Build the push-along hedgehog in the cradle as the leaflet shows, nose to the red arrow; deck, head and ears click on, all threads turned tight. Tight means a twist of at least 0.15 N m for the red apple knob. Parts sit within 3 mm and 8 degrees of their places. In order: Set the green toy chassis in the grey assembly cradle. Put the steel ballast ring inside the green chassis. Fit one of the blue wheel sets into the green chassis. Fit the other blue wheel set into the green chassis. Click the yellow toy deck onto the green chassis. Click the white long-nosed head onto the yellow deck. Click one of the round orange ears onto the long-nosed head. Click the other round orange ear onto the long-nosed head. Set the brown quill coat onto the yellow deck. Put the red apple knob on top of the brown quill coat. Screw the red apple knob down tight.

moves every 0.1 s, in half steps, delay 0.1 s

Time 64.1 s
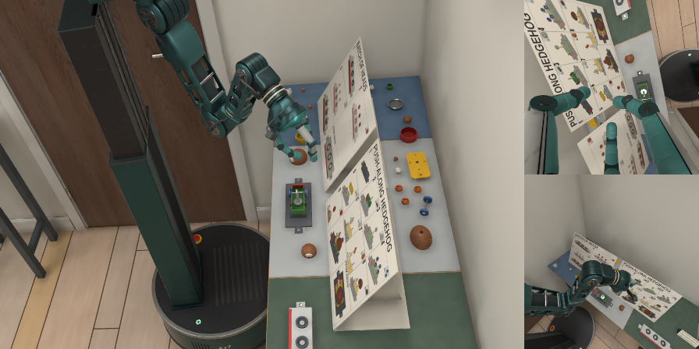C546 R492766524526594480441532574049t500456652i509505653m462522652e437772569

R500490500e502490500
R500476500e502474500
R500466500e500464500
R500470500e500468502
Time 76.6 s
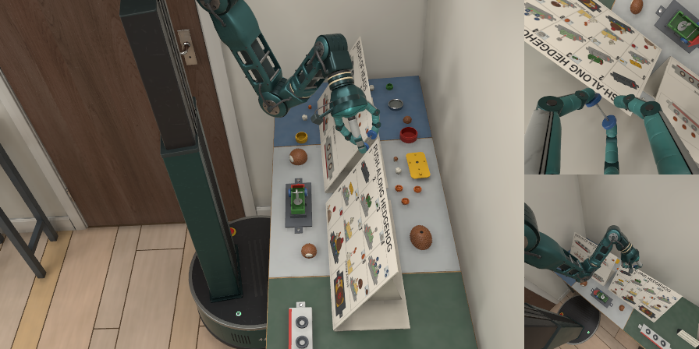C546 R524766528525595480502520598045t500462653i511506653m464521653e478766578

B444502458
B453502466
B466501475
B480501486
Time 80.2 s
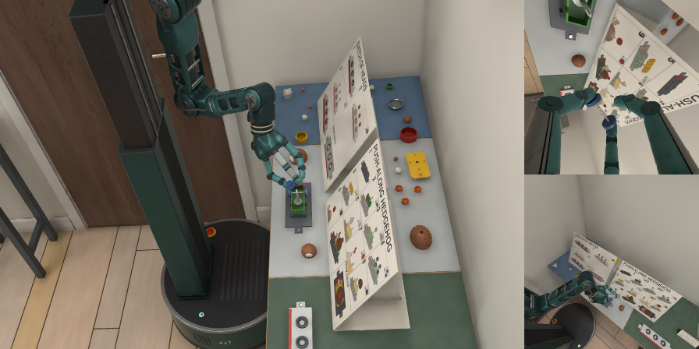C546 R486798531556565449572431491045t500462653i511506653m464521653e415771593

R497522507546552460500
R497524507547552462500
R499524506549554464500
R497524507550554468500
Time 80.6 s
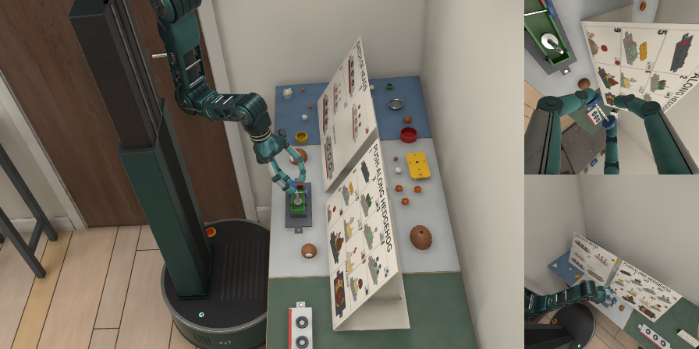C546 R485803532555567450539427444045t500462653i511506653m464521653e416771595

R499524506553556471500
R499526506552558477500
R499526504554558483500
R499528504553560490500
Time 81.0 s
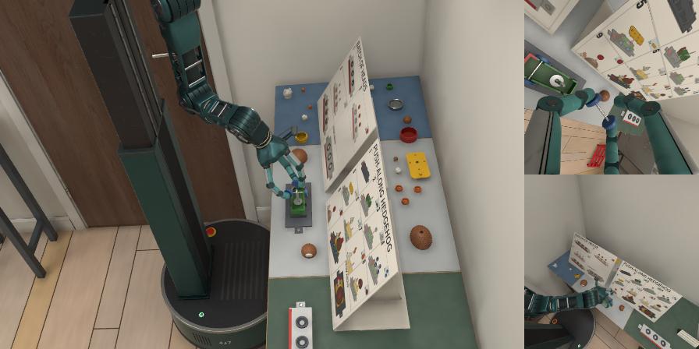C546 R485809534548575455497450413045t500462653i511506653m464521653e417771595

R501528504552562494500
R503532503549564501500
R502534501547564507500
R504538501544564514500
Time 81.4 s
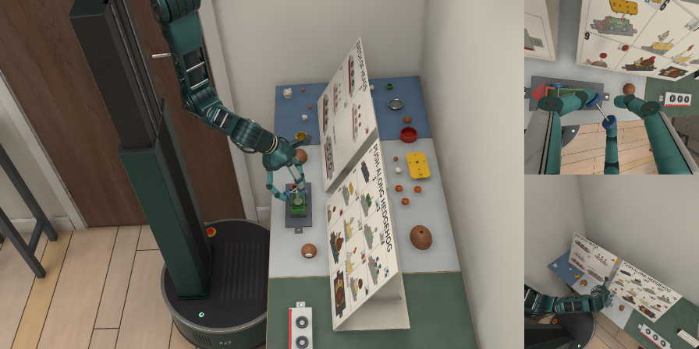C546 R485815535532589467455483412045t500462653i511506653m464521653e420772592

R504542501541564519500
R504550501536562522500
R500554502528558522500
R497552503518544516500
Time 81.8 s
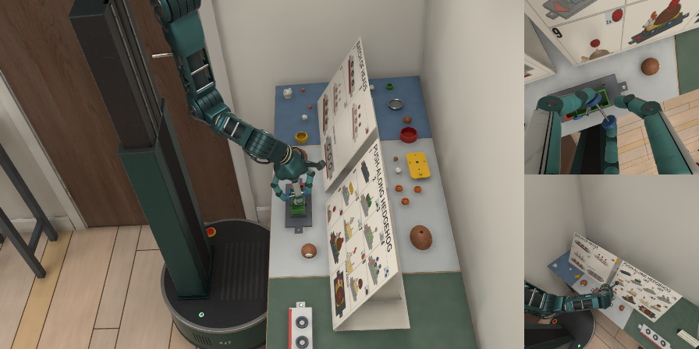C546 R485825535507598484422496438045t500462653i511506653m464521653e425772585

R495546505508530508500
R495530505502516501500
hold
hold
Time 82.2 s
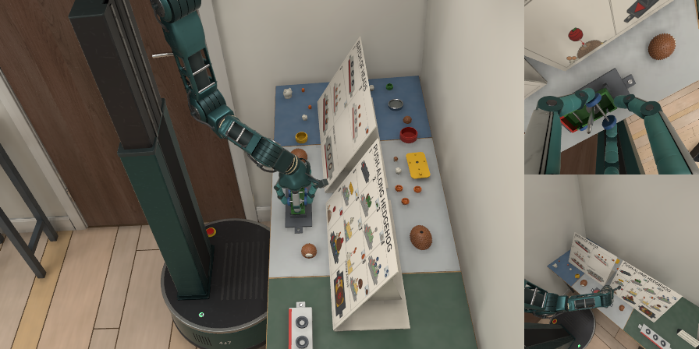C546 R484833536499599490412494454045t500462653i511506653m464521653e426772584

hold
hold
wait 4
R498506500500498500500
R498514500
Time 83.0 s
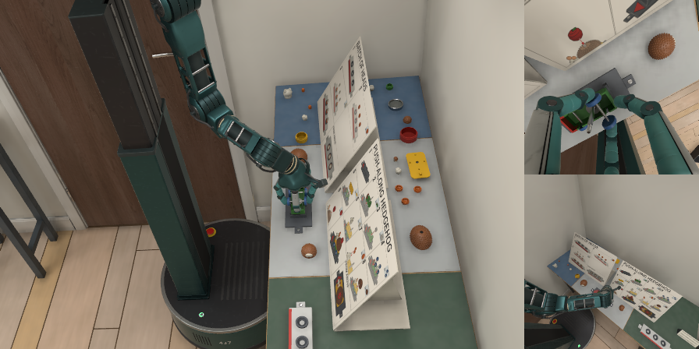C546 R484833536500599489412495453045t500462653i511506653m464521653e426772584

R498520500
R498522500
R500522500
R500520500
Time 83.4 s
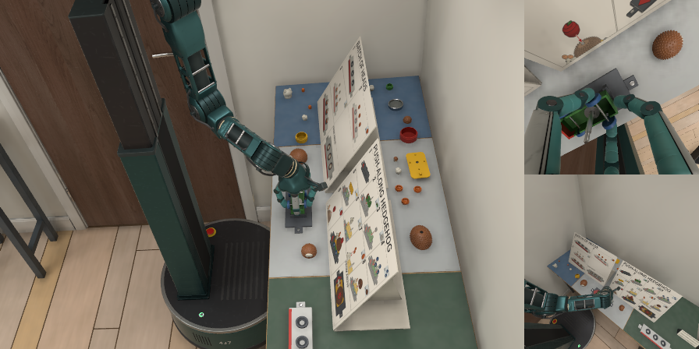C546 R484837536500599489412495453045t500462653i511506653m464521653e426772584

R500518502
R500516502
hold
hold
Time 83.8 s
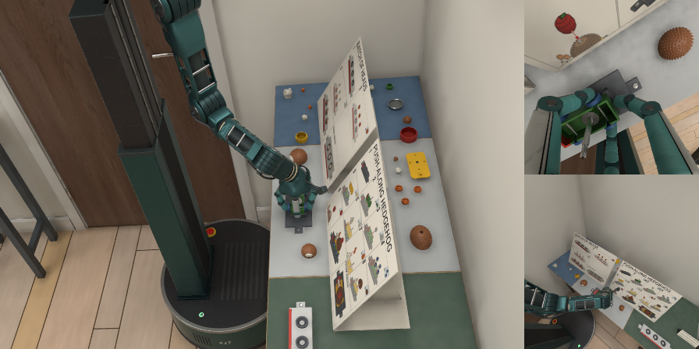C546 R484841536500599489412495453045t500462653i511506653m464521653e426772584

R500502500
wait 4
Rt500502500i501501500m503498500
Rt500501500i501500500m500500501
Rt500499500m499500500
Rt500498500i501501500m499501500
Rt500497500i502501500m498501499
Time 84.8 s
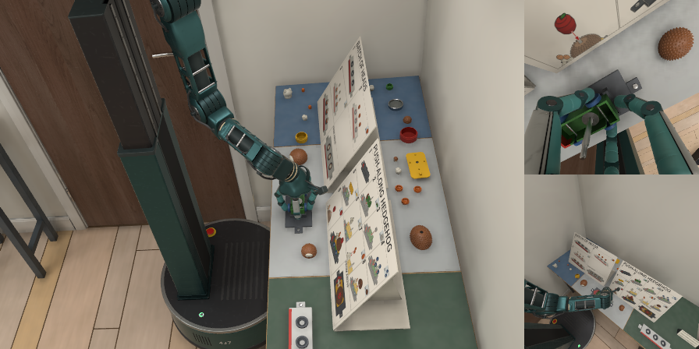C546 R484841536500599489412495453047t500461653i512507653m463521654e426772584

Rt500497500i503502500m498501500
Rt500493499i511506500m494504499
R500500500t500491499i518511500m492505499
Rt500495499i521512500m495503499
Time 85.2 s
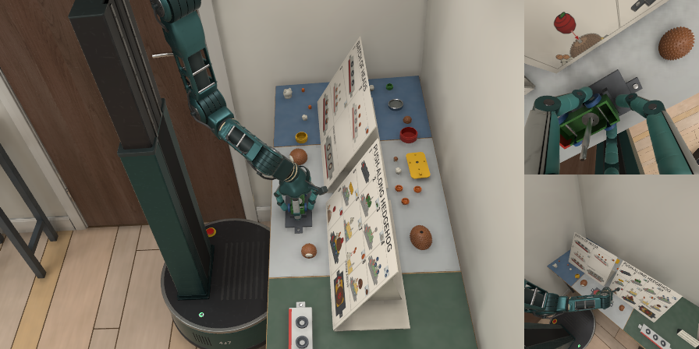C546 R484841536500599489412495453055t500457653i516509653m460523653e426772584

Rt500500499i517510500m499500500
Rt500504500m503499500
Rm504498500
Rm504498500
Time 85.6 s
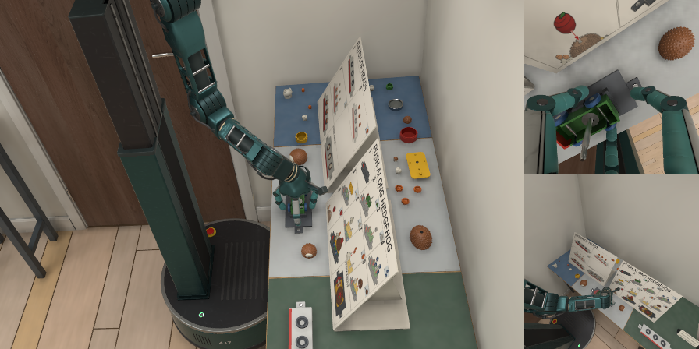C546 R484841536500599489412495453076t500453652i537521653m456525653e426772584

Rm504498500
R500490500t500493500i506504500m497502500
R500472500t500488500i511506500m491505500
R500448500500500498500t500489500i510506500
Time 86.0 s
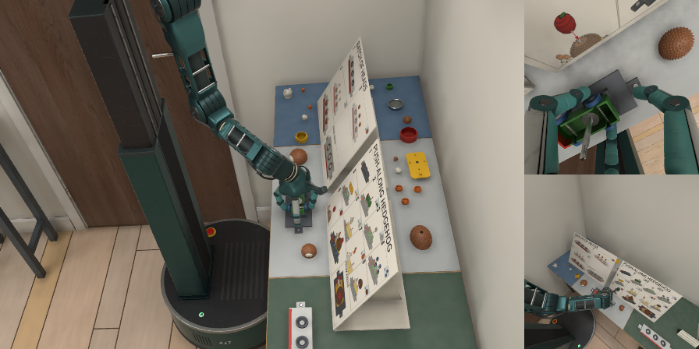C546 R484840536500599489412495453075t500454653i539523653m459523653e426772584

R498424499499500496500
R494404493496502491500
R489388486492504481500t500499500
R479382480491508479500
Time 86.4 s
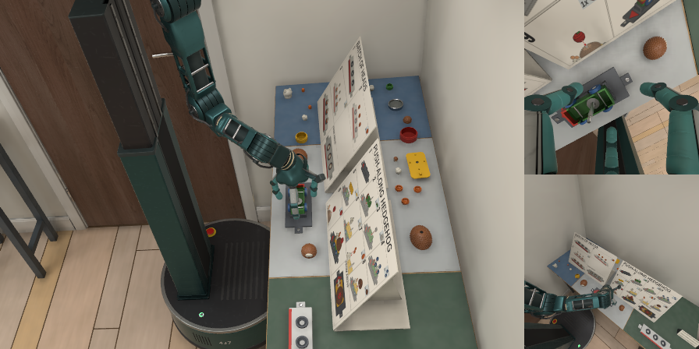C546 R483826536503599488412497453096t500443653i549528653m451528653e425772586

R471380474494514483500
R466388469495516489500
R465402465496516491500
R467422467496516493500
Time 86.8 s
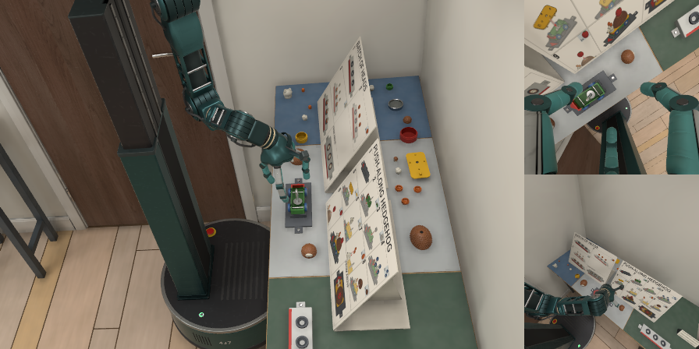C546 R478801531515597482408506460097t500443653i549528653m451528653e423772587

R473440473497514495500
R482462484499510496500
R490482494
hold
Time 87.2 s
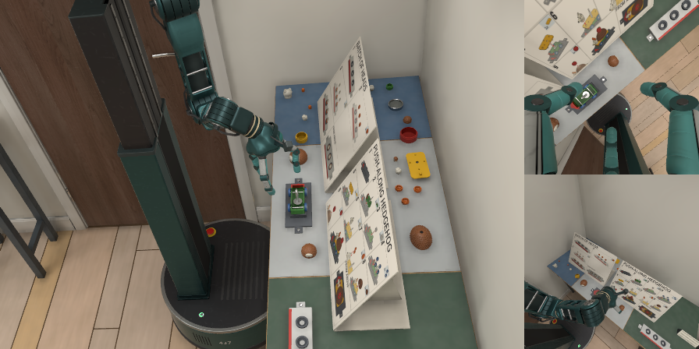C546 R473788525518596478406510469097t500443653i549528653m451528653e425772583

hold
hold
hold
R500494498
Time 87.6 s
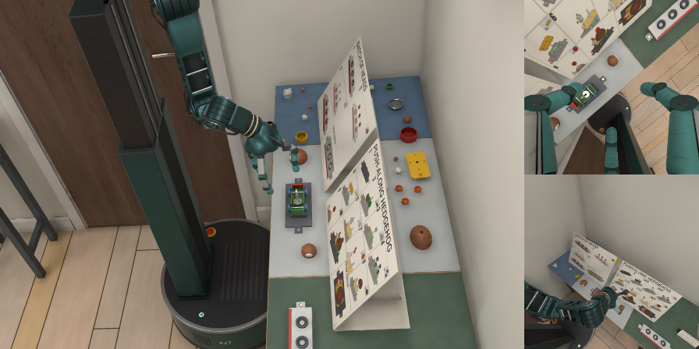C546 R472788525517596479405510469097t500443653i549528653m451528653e425772582

R500492500e500492500
R500494500
hold
hold
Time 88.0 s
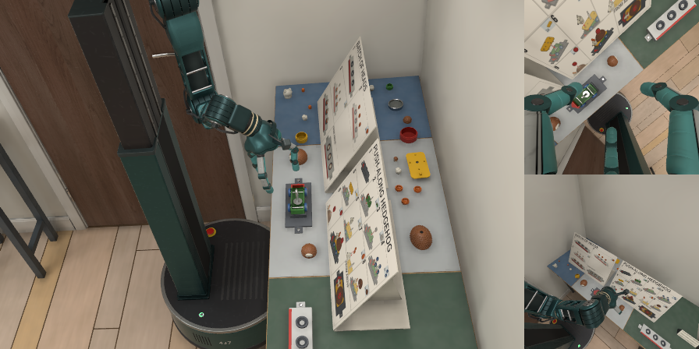C546 R472787525517596479405510469097t500443653i549528653m451528653e425771582

hold
B501500500
B509500497
B522500492
B538499483
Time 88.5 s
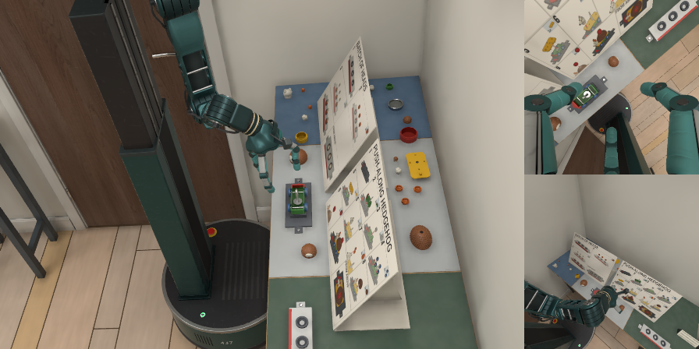C546 R474786526518596479406511469097t500443653i549528653m451528653e426771582

B550498474
B558498472
B561497473
B560497473
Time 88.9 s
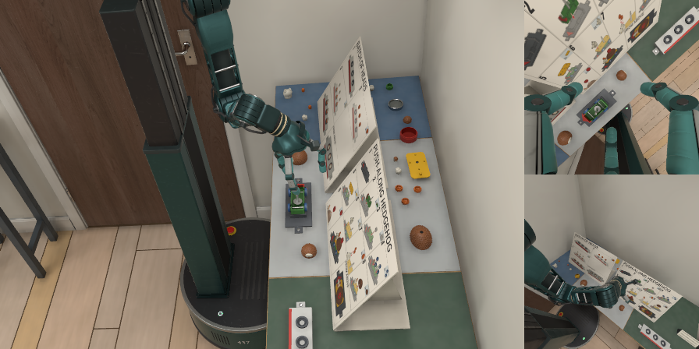C546 R493787521517596478404510473097t500443653i549528653m451528653e444771581

B555497477
B545498482
B532498488
B517498493
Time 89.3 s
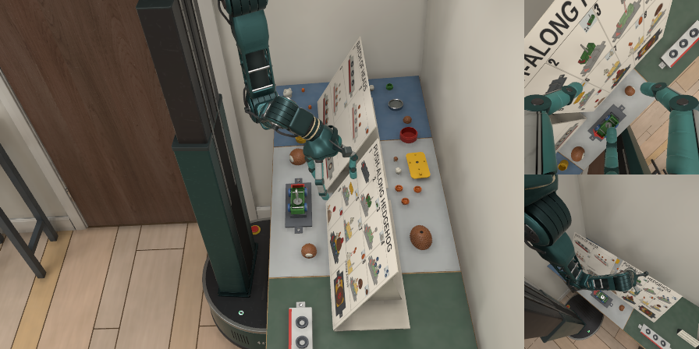C546 R510787515515596477403510479097t500443653i549528653m451528653e466771577

hold
hold
hold
hold
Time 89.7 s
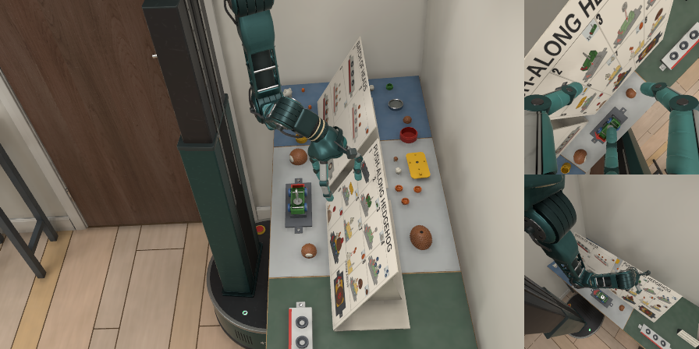C546 R511787514515596477403510480097t500443653i549528653m451528653e471771576

hold
hold
hold
hold
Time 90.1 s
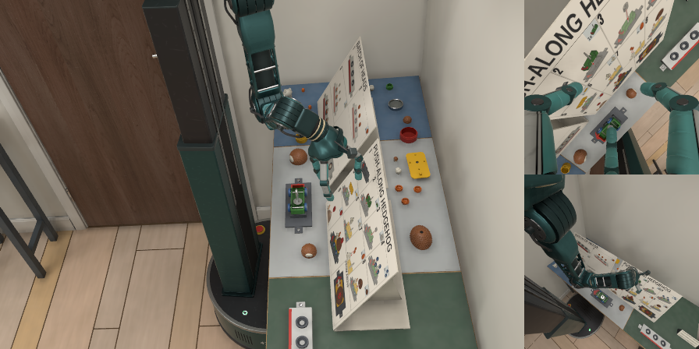C546 R512787515515596477403510480097t500443653i549528653m451528653e470771576

hold
hold
R502502499 B500500500
R502508499e500508500
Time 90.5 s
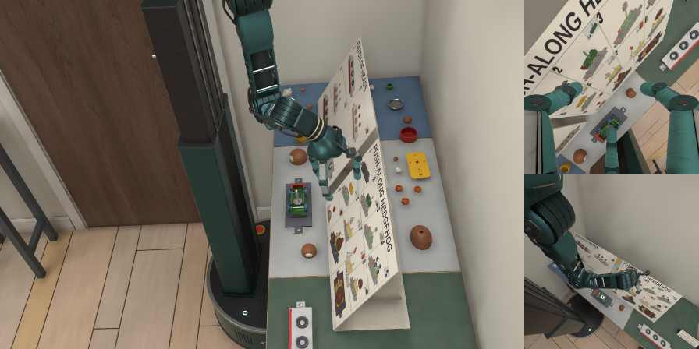C546 R511787515515596477403510480097t500443653i549528653m451528653e470771577

R500514500e500514500
R498512501e500514500
hold
R500500500
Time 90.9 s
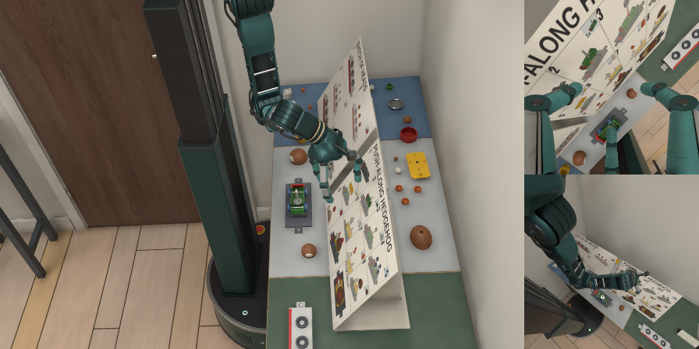C546 R512789515515596477403510480097t500443653i549528653m451528653e470773577

hold
hold
R508486493497500499500
R518470490497496497500
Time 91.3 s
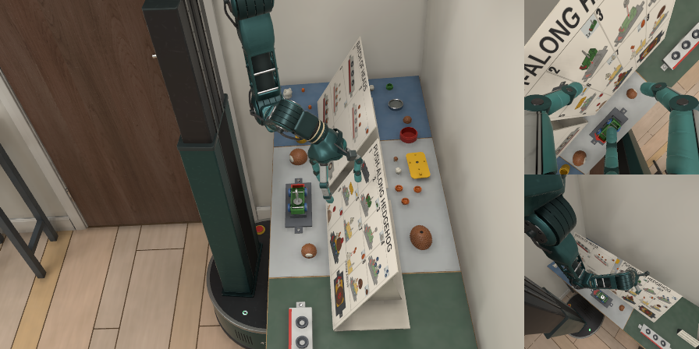C546 R512789515515596477403510480097t500443653i549528653m451528653e470773577

R533458497494488496500
R550454510492480494500
R573450521490474491500
R591448530491470486500
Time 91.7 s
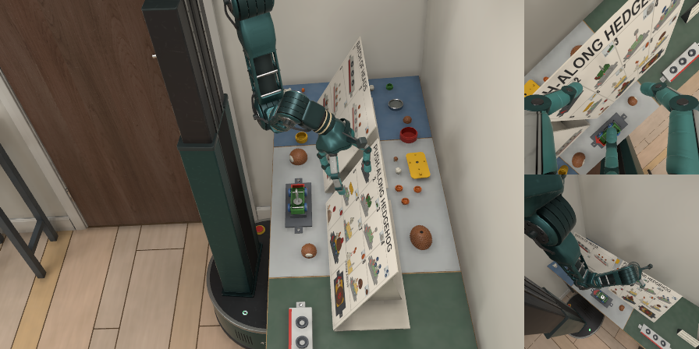C546 R520780515521594473405512470097t500443653i549528653m451528653e473772571

R604450536492468484500
R609456538492468484500
R603462540495472485500
R592470540497476484500
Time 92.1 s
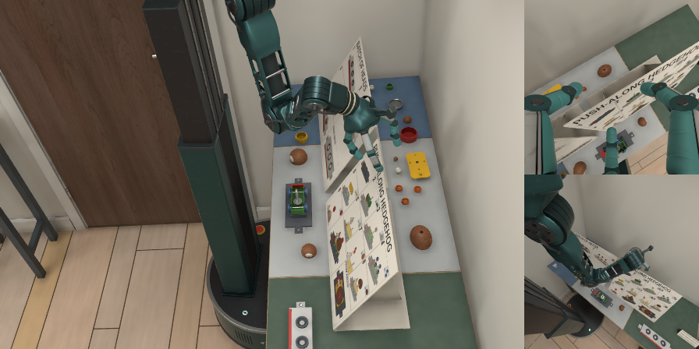C546 R542770522536590474416519449097t500443653i549528653m451528653e480770565

R580486535498486482500
R572502536498494477500
R562520550500490481500
R555532566498482488500
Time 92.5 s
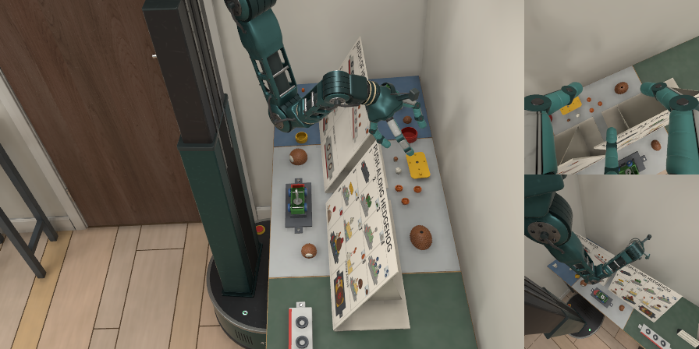C546 R559768530549584477424528441097t500443653i549528653m451528653e484770566

R549542572496474495500
R546548571494470500500
R535554558492466507500
R525562546490464514500
